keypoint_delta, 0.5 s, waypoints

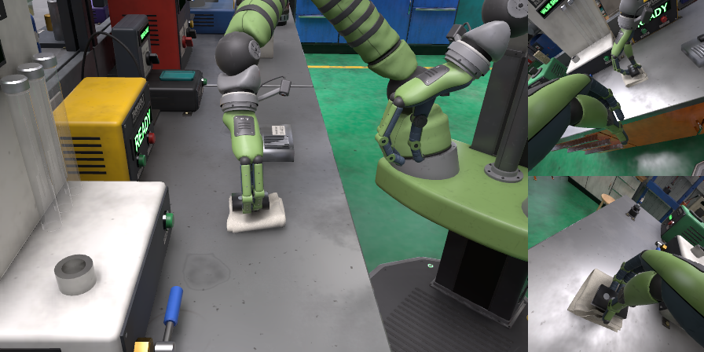R -18 469 713, 0 100 2, 9 2 -100, 35, tips 15 17 147, 23 68 143, 6 68 144. L 241 358 676, 0 100 0, 98 0 22, 22, tips 15 -22 147, 23 -59 144, 6 -59 144. Camera 503, 1 51 86, 100 -2 0

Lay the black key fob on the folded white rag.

R499512502502501485500500515t500519500i499488497m500492498 L500500500t500500500i500500500m500500500
